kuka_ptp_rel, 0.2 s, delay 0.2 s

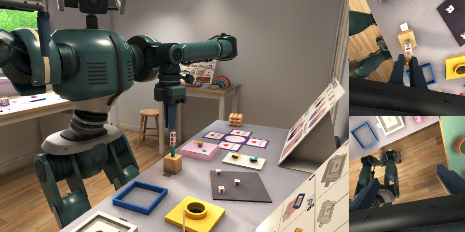R joints 22 128 11 122 -41 98 -149, 254 -330 1195, 0 0 -100, 0 -100 0, 110. L joints 99 27 -93 125 -84 86 166, 315 52 977, 1 0 -100, 93 -37 1, 12. Torso joints 386. Base. Camera 780 -523 1199, -59 76 -26, 79 62 0

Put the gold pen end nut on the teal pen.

L: PTP_REL {A1 -0.08, A2 0.45, A3 -0.10, A4 -0.06, A5 -0.12, A6 0.00, A7 -0.51}
L: GRIP(0.0)
